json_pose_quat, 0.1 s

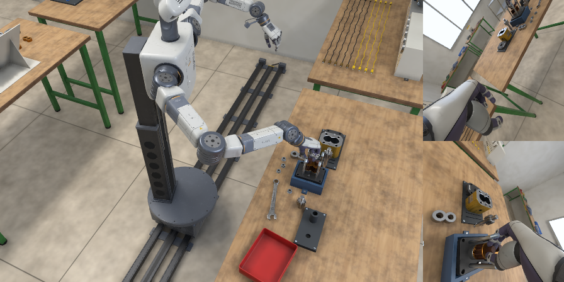R 689 -261 145, 21 -21 -96, 80 60 4, 10, tips 16 34 125, 24 58 126, 7 60 126, -9 40 58, -21 40 52. L 478 465 217, 15 15 -98, -78 62 -2, 19, tips 15 -23 124, 15 -71 125, 7 -44 74, -10 -41 66, -21 -40 59. Base. Camera 497 -1351 1372, -14 67 -73, 98 18 -3
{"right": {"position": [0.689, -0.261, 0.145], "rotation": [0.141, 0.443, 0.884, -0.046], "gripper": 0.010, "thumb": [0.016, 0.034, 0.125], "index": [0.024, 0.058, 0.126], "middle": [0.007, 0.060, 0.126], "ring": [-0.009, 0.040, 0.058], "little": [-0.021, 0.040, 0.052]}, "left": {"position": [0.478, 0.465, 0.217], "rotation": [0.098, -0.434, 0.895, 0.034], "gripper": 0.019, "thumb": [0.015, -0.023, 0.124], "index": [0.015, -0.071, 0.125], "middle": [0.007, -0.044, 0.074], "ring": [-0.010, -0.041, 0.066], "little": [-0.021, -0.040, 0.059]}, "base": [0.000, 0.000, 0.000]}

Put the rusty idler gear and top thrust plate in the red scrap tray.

{"right": {"position": [0.689, -0.261, 0.158], "rotation": [0.144, 0.443, 0.884, -0.044], "gripper": 0.000, "thumb": [0.016, 0.049, 0.119], "index": [0.022, 0.052, 0.124], "middle": [0.006, 0.051, 0.122], "ring": [-0.010, 0.040, 0.058], "little": [-0.021, 0.041, 0.051]}, "left": {"position": [0.478, 0.465, 0.218], "thumb": [0.015, -0.024, 0.124], "index": [0.015, -0.070, 0.125], "little": [-0.022, -0.040, 0.059]}}
